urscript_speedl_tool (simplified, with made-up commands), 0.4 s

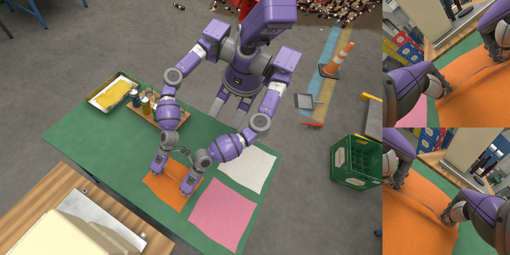R -92 1019 357, -1 100 -1, -54 -1 -84, 0, tips 14 43 126, 21 52 126, 3 52 126, -12 47 122. L 37 1020 273, -1 100 -1, 54 2 84, 0, tips 12 -46 123, 22 -52 126, 4 -56 126, -13 -48 122. Base. Camera 1035, 5 85 53, 100 -6 0

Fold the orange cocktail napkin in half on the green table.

right: speedl(in_tool([0.001, 0.000, -0.027, 0.00, 0.00, 0.00]), a=5)
right: rq_move(255)
right: set_thumb([0.016, 0.102, -0.065])
right: set_index([-0.007, -0.061, -0.034])
right: set_middle([0.004, -0.032, -0.019])
right: set_ring([0.000, 0.000, 0.000])
left: speedl(in_tool([0.001, -0.001, -0.026, 0.00, 0.00, 0.00]), a=5)
left: rq_move(255)
left: set_thumb([0.001, -0.022, -0.004])
left: set_index([-0.002, 0.010, -0.005])
left: set_middle([0.000, 0.017, -0.002])
left: set_ring([0.000, 0.000, 0.000])
set_base([0.000, 0.000, 0.000])
